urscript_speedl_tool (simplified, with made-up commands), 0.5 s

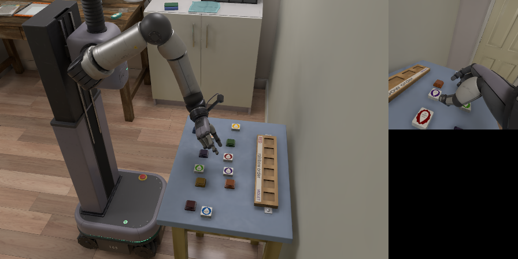R 72 768 816, 55 74 -38, -27 -27 -93, 28, tips 13 11 105, 13 67 106, 5 37 62, -9 34 56. Base. Camera 851, -1 64 76, 100 1 0

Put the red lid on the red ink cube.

speedl(in_tool([0.009, -0.075, 0.057, 0.42, 0.22, 0.17]), a=5)
rq_move(165)
set_thumb([0.000, 0.000, 0.000])
set_index([0.000, 0.000, 0.000])
set_middle([0.000, 0.000, 0.000])
set_ring([0.000, 0.000, 0.000])
set_base([0.000, 0.000, 0.000])
